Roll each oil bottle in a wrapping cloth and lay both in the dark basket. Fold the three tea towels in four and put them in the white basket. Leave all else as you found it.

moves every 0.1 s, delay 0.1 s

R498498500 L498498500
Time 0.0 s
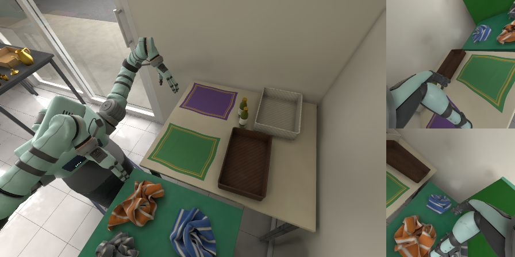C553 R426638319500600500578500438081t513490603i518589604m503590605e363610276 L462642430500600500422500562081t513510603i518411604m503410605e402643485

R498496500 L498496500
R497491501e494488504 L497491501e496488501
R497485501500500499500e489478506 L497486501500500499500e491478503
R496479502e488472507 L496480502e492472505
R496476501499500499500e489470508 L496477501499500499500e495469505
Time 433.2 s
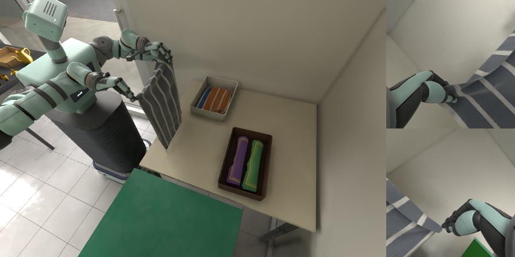C553 R443601368565571473565430472000t511540603i518535603m503538604e356587324 L469606430565571473435570528000t511464605i519458606m501459606e443639502

R497500502 L497503502
hold
hold
hold
hold
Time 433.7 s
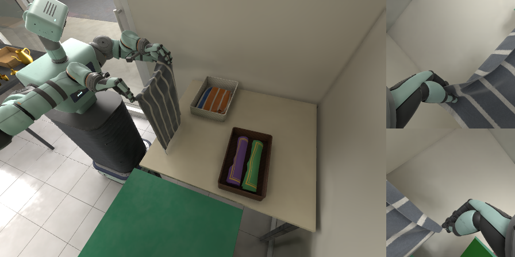C553 R442602368564572473566430472000t511540603i518535603m503538604e356587324 L468608430564572473434569528000t511464605i519458606m501459606e443640503

hold
hold
hold
hold
hold
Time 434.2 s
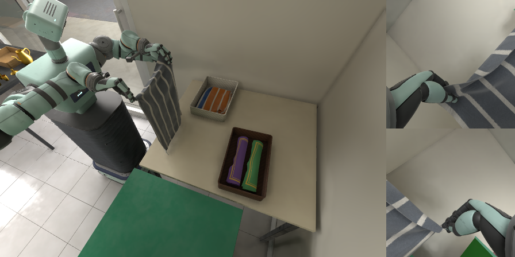C553 R442602368564572473566430472000t511540603i518535603m503538604e356587324 L468608430564572473434569528000t511464605i519458606m501459606e443640503

hold
hold
hold
hold
hold
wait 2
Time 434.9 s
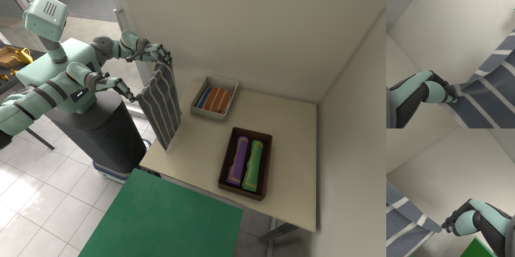C553 R442602368564572473566430472000t511540603i518535603m503538604e356587324 L468608430564572473434569528000t511464605i519458606m501459606e443640503

hold
hold
R501502500 L500502499
R503505499 L503505499
R505506498 L505506498
R506506498 L507506497e499500506
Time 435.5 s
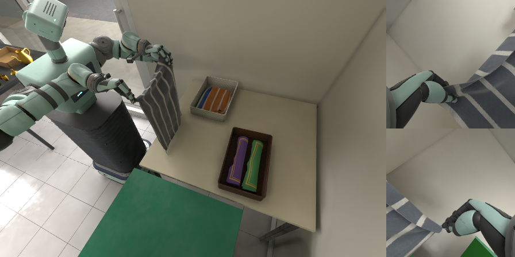C553 R443603368564572473566430472000t511540603i518535603m503538604e357588324 L469610430564572473434569528000t511464605i519458606m501459606e442641503

R509506497500500501500 L509506496501500500500
R511507496 L511507496501500501500
R514507494501500501500 L514508494
R517508493 L516508493500500501500
R518509493501499501500 L517509493501500501500
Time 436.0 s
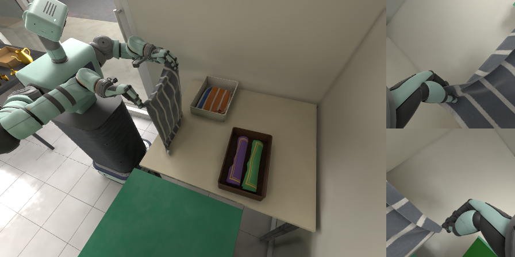C553 R449608365563573473567432471000t511540603i518535603m503538604e360591324 L475614427563573474433568529000t511464605i519458606m501459606e442642505

R518510493e508506502 L518509493501500501500
R517511493500500501500 L517510493500500501500
R516511493500500502500 L516511493500501502500
R517513493 L517513493
R517514493501500501500 L518513493500500501500
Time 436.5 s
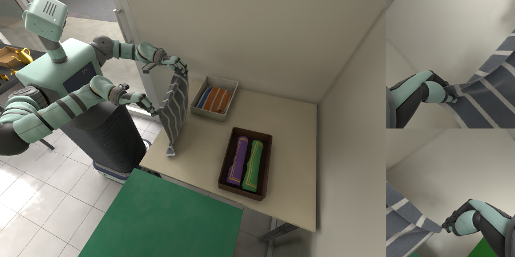C553 R460614361561575474569434471000t511540603i518535603m503538604e364595325 L485621423561575474431566530000t511464605i519458606m501459606e442642504

R517515493501500501500 L517515493501500501500
R517515493501500501500 L517515493501500501500
R516515494501500501500 L517515493500500502500e501499496
R516515493501500501500 L516515493500500502500
R516515493500500501500 L515514494501500501500
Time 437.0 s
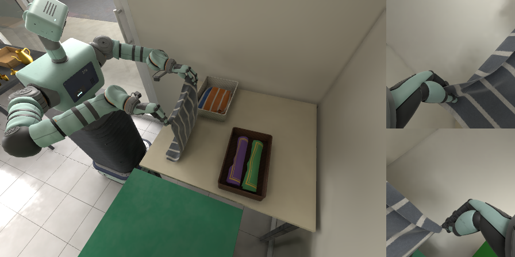C553 R470623357559577475571437470000t511540603i518535603m503538604e369601327 L496630418558577475429563530000t511464605i519458606m501459606e442643503

R516514493500500501500e510507506 L515514494501500501500
R515515494501499502500 L516515493
R515515494 L516515494500500501500
R515514494501500501500 L515514494501500502500
R515515493 L514515494
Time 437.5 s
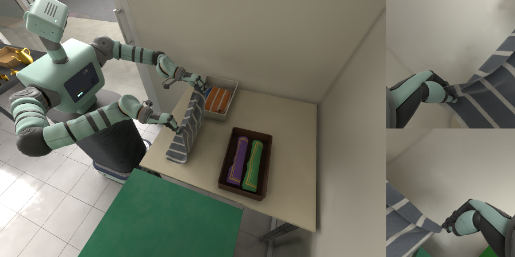C553 R479633353556579477573439469000t511540603i518535603m503538604e374605330 L505639414556579476427561531000t511464605i519458606m501459606e442645499

R515515494500500501500 L514515494500500501500
R514516494500500502500 L515515494500500501500
R514515494 L515515494501500502500
R514515494501500501500 L514516494e501495488
R514515494501500501500 L514515494500500501500
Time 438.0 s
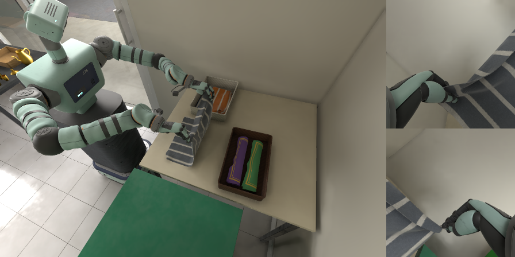C553 R488642349554581477575441469000t511540603i518535603m503538604e380611334 L514649411554581478425558532000t511464605i519458606m501459606e442645494

R513515494501500501500 L514515494500500501500
R513516494501500501500 L513516495501500502500
R514516495500500501500e513509516 L513516495
R513516495500500502500 L513515494500500501500
R512514495 L512515495501500501500
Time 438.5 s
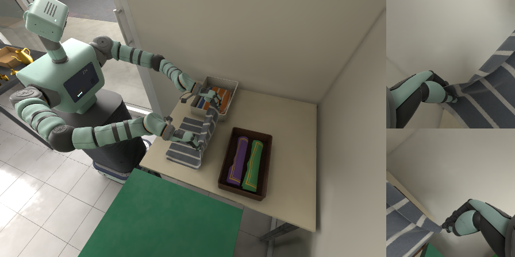C553 R497652345552583478576444468000t511540603i518535603m503538604e385616340 L523659407551583479423556532000t511464605i519458606m501459606e442643487

R506508497 L506507497
L500501500500500500500
hold
hold
hold
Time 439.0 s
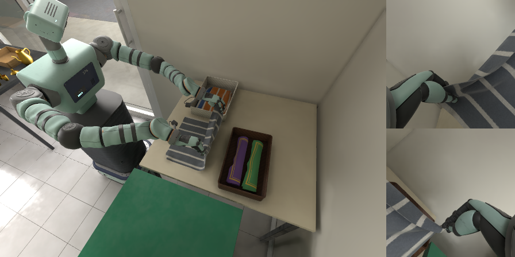C553 R500657344550584479577445468000t511540603i518535603m503538604e388619344 L526663405550584479423555533000t511464605i519458606m501459606e442643483

hold
hold
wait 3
R492502505501500502500 L493501505501500502500
R486505510502500503500 L487504509501500503500
R484507512502500504500 L484506511501500503500
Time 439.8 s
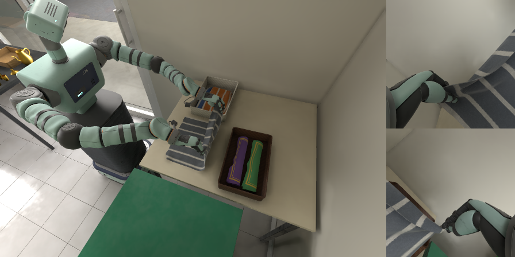C553 R499658345549584479578446467000t511540603i518535603m503538604e388619343 L525664406549585480422553533000t511464605i519458606m501459606e442644484

R483508511502500504500 L484507511501500504500
R482509511501500503500 L483508510501500504500
R481510510501500503500e495500495 L482509509502500503500
R480511508501500503500 L481511508
R479512509 L480511509501500501500
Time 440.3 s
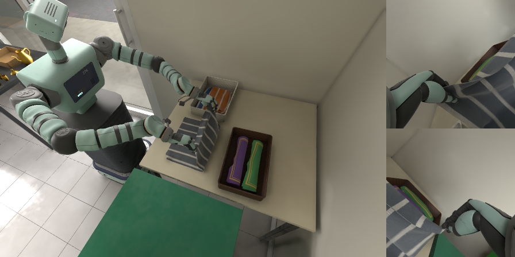C553 R490663351544588481581452466000t511540603i518535603m503538604e384619338 L516669412544588482419548534000t511464605i519458606m501459606e440649492

R477516509 L479514509e496512514
R477517509 L478515508500500501500
R478517509501500501500 L479515509
R478516509 L479514509500500501500
R478516509e494508496 L479515508
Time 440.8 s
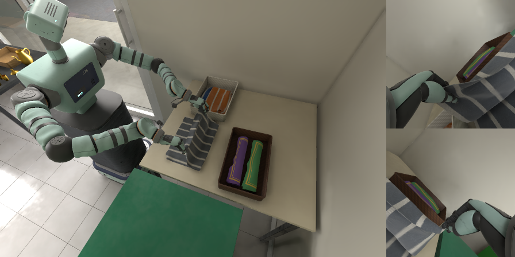C553 R479672356543589482582454465000t511540603i518535603m503538605e379624333 L506678417543589482418547534000t511463605i519458606m501459606e437656501

R479516508 L481514508
R481516507 L482513507
R483516507499499500500 L484513507500500499500
R484515507499499499500 L485512506
R484514506500500498500 L485511506500500499500
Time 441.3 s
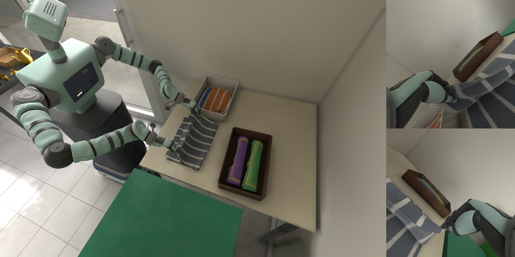C553 R468682360543589482582454466000t511540603i518535603m503538605e375629331 L496686421543588482419547534000t511463605i519458606m501459606e431663507

R485514506e497511500 L486511506499500498500
R486514506499500499500e498510501 L487510506
R487514505499500499500e498512501 L487510505499500499500
R489512504499500498500e498512501 L489509505500500498500
R493507503 L493504502
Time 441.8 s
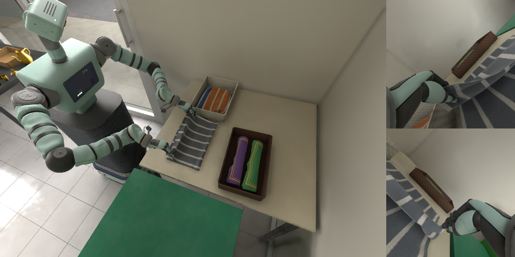C553 R461691363545587481580451466000t511540603i518535603m503538605e373636330 L488693424545587481420549534000t511464605i519458606m501459606e426669511

L497500501
hold
hold
R495502502500500499500 L496502502499500499500
R491506504500500498500 L492504503
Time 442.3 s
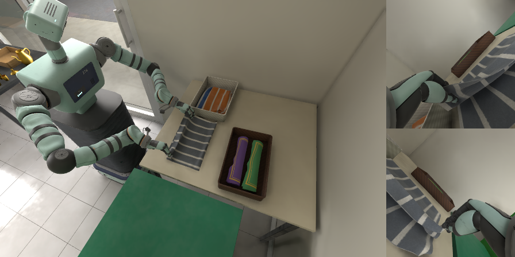C553 R459693364546586481580450467000t511540603i518535603m503538604e372637330 L487694425547586481420550534000t511464605i519458606m501459606e425670512

R490507504499500498500 L490505504499500498500e496502505
R491506503499500498500 L491505503e496502505
R492507503499500498500 L492505503499501498500
R492506503499500498500 L492505503499500497500
R492506503499500497500 L492505503499500497500
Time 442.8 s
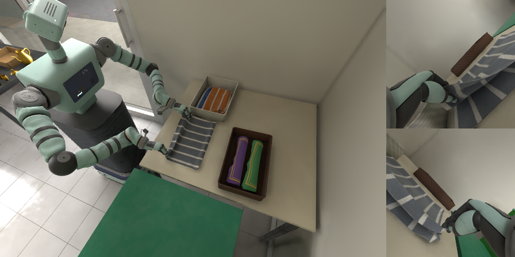C553 R455697366549584479578446467000t511540603i518535603m503538604e370642330 L482698426549584479422554533000t511464605i519458606m501459606e422672515

R492506503499500497500 L492505503499500497500
R492505503499500497500 L493504503499500497500
R494504502498500497500 L495504502499500497500
R498503501499500497500 L498502501499500498500
R501501500499500498500 L500501500499500498500
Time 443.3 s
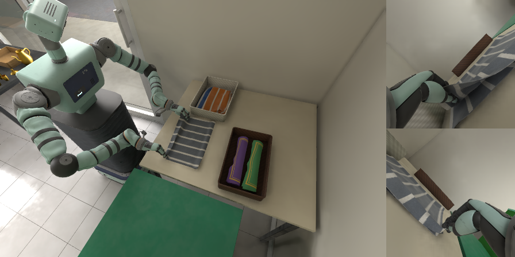C553 R452701367554581477575441469000t511540603i518535603m503538604e368647331 L480701428554581477425559532000t511464605i519458606m501459606e417676517

R504499498499500498500 L502500499
R506499497e505497503 L504499498500500498500
R509499496500500499500e507496504 L507499497
R510499496500500499500e506498504 L508499497499500499500
R506499497 L505498498499500499500
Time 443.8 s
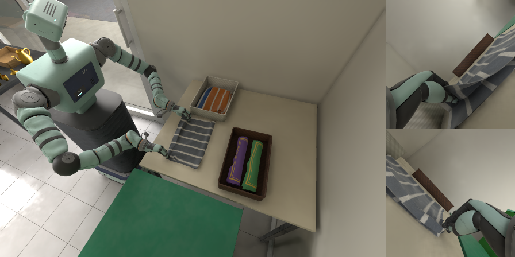C553 R455701365556579476573439469000t511540603i518535603m503538604e370647332 L482702426556579477427561531000t511464605i519458606m501459606e418676516

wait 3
R499498500
Rt507531479i496480486 Li497516493
Rt505521488i498488493m501495496 Lt503483494i498509496m502503497
Rt503499499i500506501m500508500 L499497500t502500498i499495500m502494499
R499497500500500501500t502483502i501518503m500516501 L499496500t502511499i499489500m501487500
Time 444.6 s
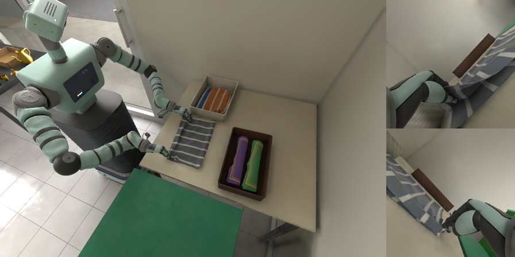C553 R457701365556579477573439469000t511540603i518535603m504539605e370647332 L483702426557579476427561531000t511464605i518458605m502459606e418676515

Rt502480502i500522502m500513501 L499496500500500501500t502513498i500485500m501487499
R500497501500500501500t504476503i500521502m500511501 Lt502513499i500485499
R500496501501500501500i499514500m500506500 L499497501t500506500i500493499m501496500
R499495500501500501500t501496500i500504500 L498498501501500500500i500499500
Rt499502500i500499500 L497498501501500501500i500502500m500501500
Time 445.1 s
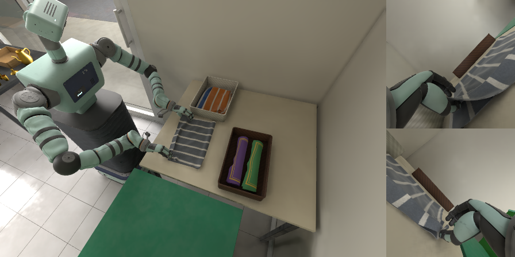C553 R457701365555580477574440469024t513520604i518558605m504555605e370646332 L483701426556579476427561531021t513477604i518442605m503444605e418675515

R498495500501500502500 L496498501501500503500m500501500
R498494501502500504500 L493498503502500505500
R498493501502500505500 L488498505503500506500
R497491502501500504500 L485499506503500506500
R495491502501500504500 L485499506502500507500e501497505
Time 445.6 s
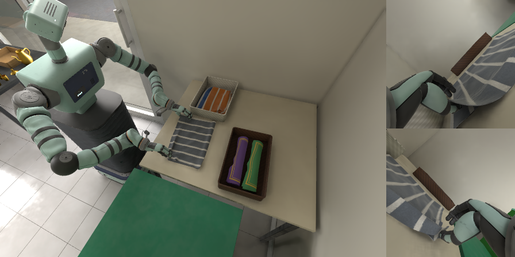C553 R456699365550584479577445467023t513521604i518557605m504557605e370644331 L480701427550584479423555533020t513477604i518444605m504445605e418675516

R495491501502500504500 L486498506502500507500
R494490502502499505500 L487499505503500507500
R494490503502499506500e502487497 L488500505504500508500
R492489505502499506500e502486497 L488500505504500509500
R491489506502498505500 L488500504504500509500
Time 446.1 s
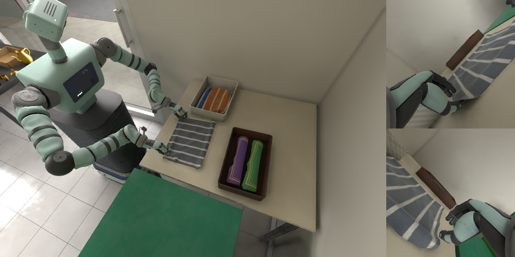C553 R453694366543589482582454467023t513522604i518557605m504557605e370638329 L472701431538591484416542536020t513477604i518444605m504445605e418674519

R490488507502498505500 L490500504504500509500
R489487507503499506500 L490498504504501509500
R487487508503498507500 L490493503503504508500
R486487510502497507500 L490487503503507506500
R486487510502497508500 L491481502503509505500
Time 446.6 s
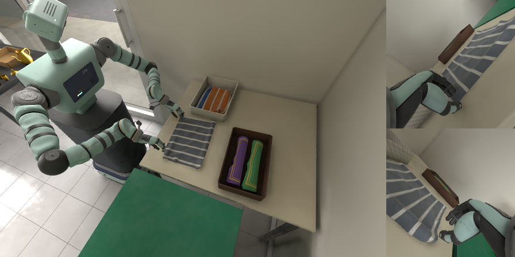C553 R448689370533593488588465468023t513522604i518557605m504557605e369632326 L466701433522597490412525540020t513477604i518444605m504445605e419673520

R487487510503496508500e501484498 L493478500503510505500
R488489510502497507500e502486499 L496478498502512504500
R490491509501497505500e502490500 L498479497502514503500
R491492509501497505500 L499479497502515502500
R491493508502497505500 L499478497502515502500
